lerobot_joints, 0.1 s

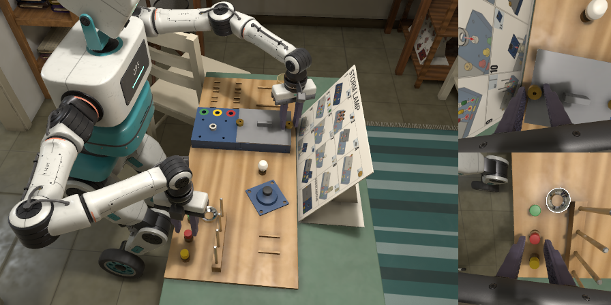R joints 124 76 -122 119 -83 87 133, 370 -357 71, 0 0 -100, 100 -4 0, 37. L joints 99 6 -104 44 105 -87 -29, 608 91 74, 0 0 -100, -91 -41 0, 34. Torso joints 256. Base. Camera 604 -866 1049, -13 63 -77, 98 19 -2
{"right_j1.pos": 124.0, "right_j2.pos": 76.1, "right_j3.pos": -122.3, "right_j4.pos": 119.4, "right_j5.pos": -82.7, "right_j6.pos": 87.1, "right_j7.pos": 133.0, "right_grip.pos": 29, "left_j1.pos": 98.6, "left_j2.pos": 6.1, "left_j3.pos": -103.9, "left_j4.pos": 44.4, "left_j5.pos": 105.3, "left_j6.pos": -87.3, "left_j7.pos": -28.8, "left_grip.pos": 27, "t1.pos": 255.9, "forward.pos": 0.0, "left.pos": 0.0, "turn_left.pos": 0.0}

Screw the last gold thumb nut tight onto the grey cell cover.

{"right_j1.pos": 124.0, "right_j2.pos": 76.1, "right_j3.pos": -122.3, "right_j4.pos": 119.5, "right_j5.pos": -82.7, "right_j6.pos": 87.1, "right_j7.pos": 133.0, "right_grip.pos": 29, "left_j1.pos": 98.8, "left_j2.pos": 6.2, "left_j3.pos": -104.3, "left_j4.pos": 44.6, "left_j5.pos": 105.8, "left_j6.pos": -87.1, "left_j7.pos": 0.2, "left_grip.pos": 27, "t1.pos": 256.0, "forward.pos": 0.0, "left.pos": 0.0, "turn_left.pos": 0.0}
